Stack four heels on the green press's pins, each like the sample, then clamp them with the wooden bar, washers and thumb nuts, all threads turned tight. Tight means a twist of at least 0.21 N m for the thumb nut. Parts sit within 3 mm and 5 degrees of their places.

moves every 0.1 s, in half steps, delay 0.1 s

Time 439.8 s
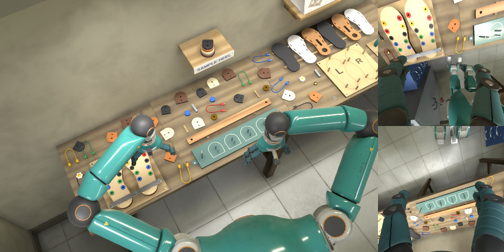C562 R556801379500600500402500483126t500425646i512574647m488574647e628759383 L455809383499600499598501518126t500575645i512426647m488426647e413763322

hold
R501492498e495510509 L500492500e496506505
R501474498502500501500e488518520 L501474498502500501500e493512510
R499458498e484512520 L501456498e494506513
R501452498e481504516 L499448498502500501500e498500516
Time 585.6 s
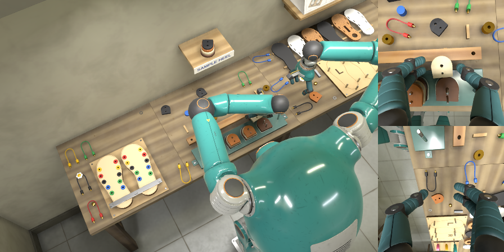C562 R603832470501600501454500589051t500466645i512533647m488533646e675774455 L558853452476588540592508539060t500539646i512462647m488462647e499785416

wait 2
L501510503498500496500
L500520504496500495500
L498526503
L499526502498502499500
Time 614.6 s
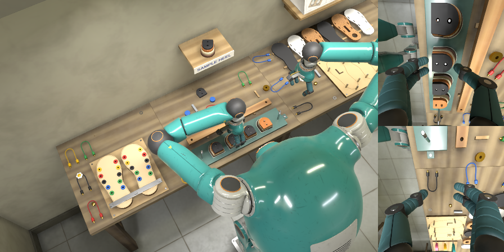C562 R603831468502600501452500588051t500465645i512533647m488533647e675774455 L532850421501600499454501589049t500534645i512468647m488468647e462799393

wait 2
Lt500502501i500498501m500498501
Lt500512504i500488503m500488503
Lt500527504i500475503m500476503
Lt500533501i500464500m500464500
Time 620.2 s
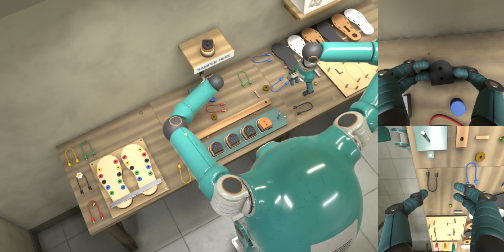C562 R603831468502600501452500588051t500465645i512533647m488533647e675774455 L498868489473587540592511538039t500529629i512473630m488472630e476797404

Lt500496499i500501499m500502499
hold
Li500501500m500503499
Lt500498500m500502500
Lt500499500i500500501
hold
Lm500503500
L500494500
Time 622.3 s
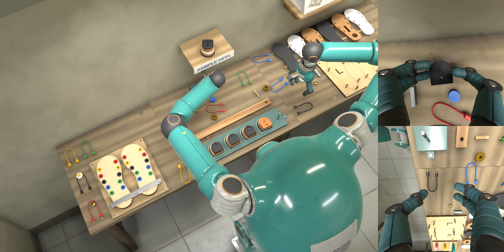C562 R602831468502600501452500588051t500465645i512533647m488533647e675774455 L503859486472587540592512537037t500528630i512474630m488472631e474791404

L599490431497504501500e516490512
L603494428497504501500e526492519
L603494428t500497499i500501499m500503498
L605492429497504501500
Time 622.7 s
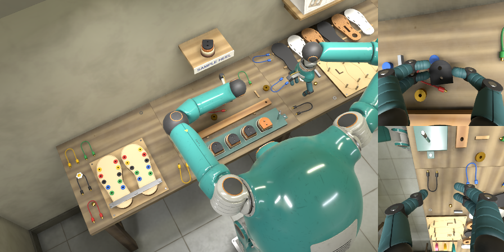C562 R603831468502600501452500588051t500465645i512533647m488533647e675774455 L525857471473587541593513534037t500528630i512474630m488472631e480790408

L602486430m500503499
L602484430500504500500t500498499
L602484430500504500500
L601482432497504501500
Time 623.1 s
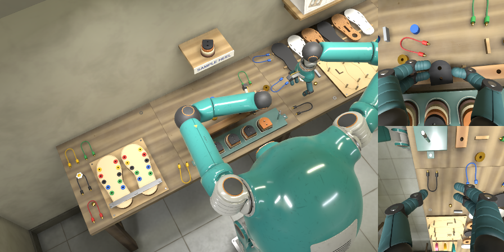C562 R603831468502600501452500588051t500465645i512533647m488533647e675774455 L547854455474587541594513532036t500527629i512475630m488472631e492791414

L597484434497504501500e581476526
L573496449500504500500e567474517
L544506469499504502500
L521512485
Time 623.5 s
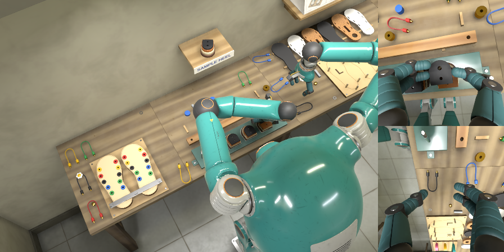C562 R603831468502600501452500588051t500465645i512533647m488533647e675774455 L565851442475587542595514529036t500527629i512475630m488472631e507787417

L508512495
hold
hold
hold
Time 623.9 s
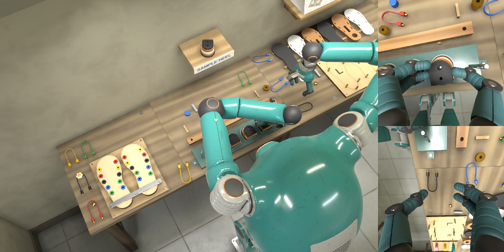C562 R603831468502600501452500588051t500465645i512533647m488533647e675774455 L567853441475588541595514528036t500527629i512475630m488472631e508788418

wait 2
L499506502499500502500
L499512502498500503500
L499510502
L500506500
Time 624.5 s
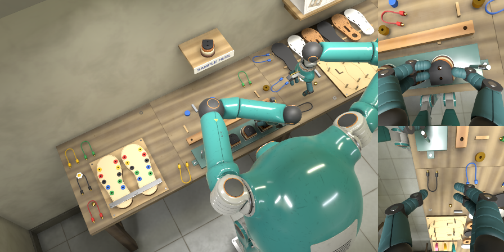C562 R603831468502600501452500588051t500465645i512533647m488533647e675774455 L567855441474588540595516528036t500527629i512475630m488472631e508789418

L500506500
L500506500
L500506500
L500506500t500499500m500503499
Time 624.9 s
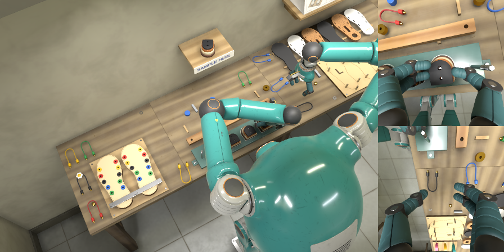C562 R603831468502600501452500588051t500465645i512533647m488533647e675774455 L567856441474588540595516528037t500527629i512475630m488472631e509790418

L500504500m500501500
L500504500t500501500i500499500m500499500
Lt500502500i500498500m500497500
L500502500t500504501i500496500m500496500
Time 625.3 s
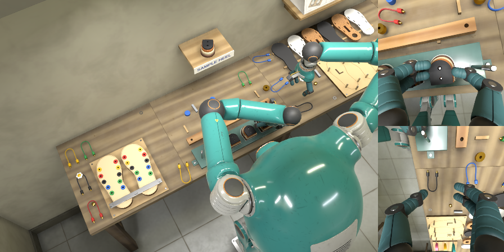C562 R603831468502600501452500588051t500465645i512533647m488533647e675774455 L567857441474588540595516528037t500527629i512475630m488471631e509790417

Lt500504501m500497500
Lm500499500
Lt500503501
Lt500503501
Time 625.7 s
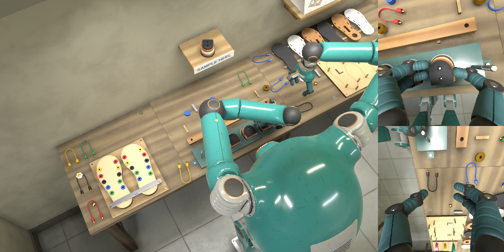C562 R603831468502600501452500588051t500465645i512533647m488533647e675774455 L567857441474588540595516528043t500530629i512471630m488469631e509790417

Li500499500
R500496500 L500496500
R500490500 L500486500i500499501
R494480494 L491468496498500499500i500499501
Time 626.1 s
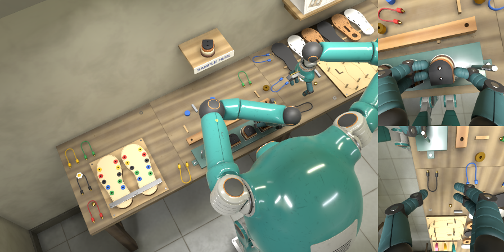C562 R603831468502600501452500588051t500465645i512533647m488533647e675774455 L567856441474588540595516528046t500532630i512470630m488469631e509790418

R486470481 L471444486495500497500e463442498
R473464476 L444434476490500494500e431432489
R458466480 L417442463485500490500e395452471
R455480488 L396456455481500488500
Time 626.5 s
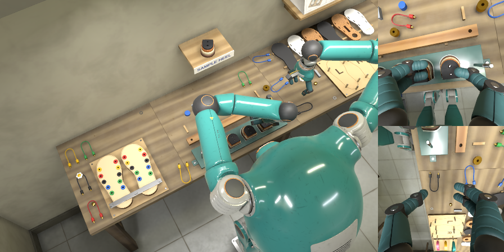C562 R598824464502600501452500588051t500465645i512533647m488533647e670774459 L558844437477591536595514527046t500532630i512469631m488469631e494779414

R474500495 L388464452481500488500
R492512497 L389468450481500488500
L391468451480500490500
R500502500 L390470453480500490500
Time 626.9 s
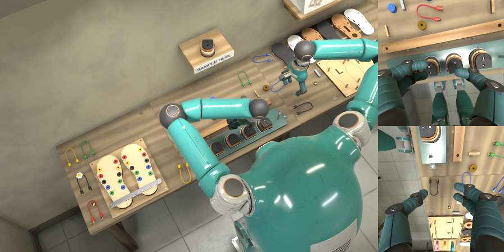C562 R593824463502600501452500588051t500465645i512533647m488533647e666776461 L534836427486596523596508525046t500532630i512469631m488469631e466775398

L387470454481500488500
L387470454483500489500
L388470452484498492500
L390472453484498492500
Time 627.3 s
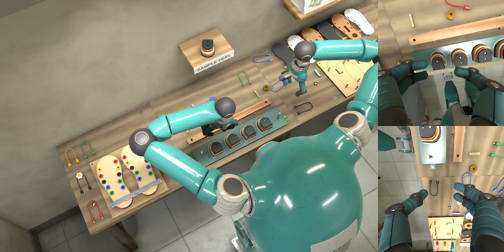C562 R593824463502600501452500588051t500465645i512533647m488533647e666776461 L510830416494599510597503524046t500532630i512469631m488469631e446772370

L389472455487500491500
L397478457490500494500
L411486462491500496500
L432496473
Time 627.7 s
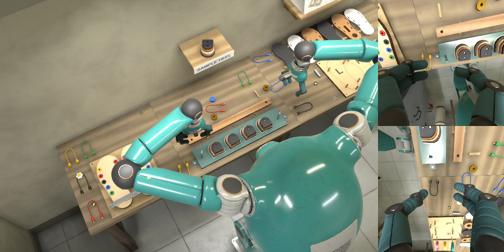C562 R593824463502600501452500588051t500465645i512533647m488533647e666776461 L487825406500600501597499525046t500532630i512469631m488469631e440768344

L458508485
L481512493
L492506497
hold
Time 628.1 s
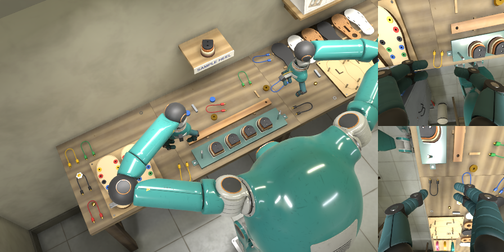C562 R593824463502600501452500588051t500465645i512533647m488533647e666776461 L479826403501600499597500524046t500532630i512469631m488469631e440767339

L500500500
hold
B498500500
B491499500
R501500498 B485498500
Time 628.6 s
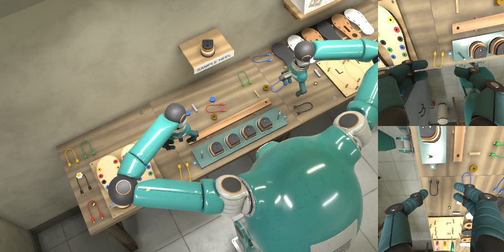C562 R594824463502600501452501588051t500465645i512533647m488533647e667776460 L479826402500600499597500525046t500532630i512469631m488469631e441768337

L503498495500500500500 B487498500
hold
hold
hold
